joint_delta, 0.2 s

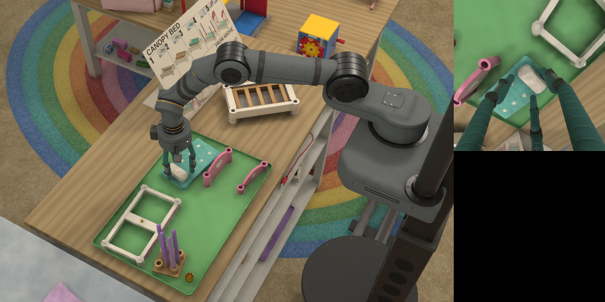R joints -3 -20 78 64 -11 45 21, 636 197 51, -1 0 -100, 17 99 0, 69. Torso joints 864. Base. Camera -32 1059 1496, 31 -54 -78, -87 -49 -1

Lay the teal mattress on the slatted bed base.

R499502509495502494502500
